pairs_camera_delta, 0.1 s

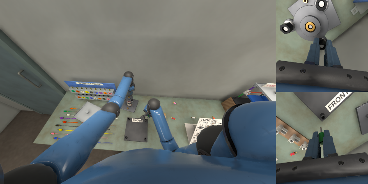R 89 191 760, -4 52 85, -81 -52 28, 13. L -74 7 899, 0 59 81, -51 -69 51, 16. Base. Camera 901, 0 -59 -81

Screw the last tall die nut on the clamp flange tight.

R: position x=+0 y=+0 z=-1 grip=-13 | L: position x=+1 y=+0 z=-3 grip=-9
